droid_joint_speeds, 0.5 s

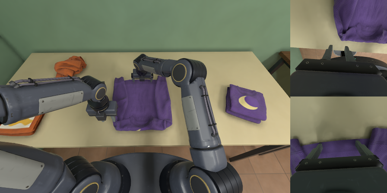R joints -18 70 7 57 -42 50 44, 658 18 17, 30 0 -95, 0 -100 0, 110. L joints -33 6 -16 129 -22 52 32, 306 169 137, 1 0 -100, 0 -100 0, 40. Torso joints 476. Base. Head 0 54. Camera 46 1 679, 58 0 -81, 0 -100 0

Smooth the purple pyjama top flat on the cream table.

[0.03, 0.21, 0.05, -0.47, 0.06, 0.20, -0.23, 0.00, 0.00, 0.00, 0.00, 0.00, 0.00, 0.00, 0.00, 0.64, 0.000, 0.000, 0.000, 0.000, 0.00, 0.00]
